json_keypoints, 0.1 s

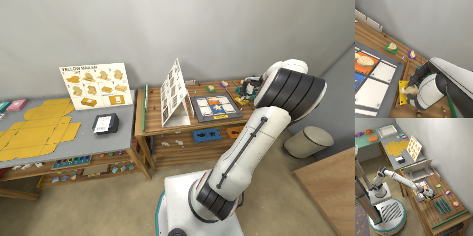R 598 -436 98, -1 -1 -100, 98 -21 0, 28, tips 21 37 176, 34 77 178, 8 95 177, -14 61 79, -31 59 72. Base. Camera 17 142 652, 64 -10 -77, -16 -99 0
{"arm": {"points": [598.3, -434.1, 217.8, 574.0, -430.6, 97.9, 621.1, -440.9, 97.7], "thumb": [21.3, 37.0, 176.3], "index": [34.0, 77.5, 178.2], "middle": [8.4, 95.5, 177.2], "ring": [-14.3, 61.2, 79.2], "little": [-31.1, 59.2, 71.8]}, "base": [0.0, 0.0, 0.000]}

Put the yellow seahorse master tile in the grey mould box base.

{"arm": {"points": [608.3, -411.3, 217.0, 592.4, -412.0, 96.9, 625.5, -409.7, 97.1], "thumb": [24.1, 54.8, 172.1], "index": [31.6, 67.9, 174.8], "middle": [8.2, 88.3, 175.0], "ring": [-14.9, 61.2, 79.6], "little": [-30.3, 58.9, 72.4]}}
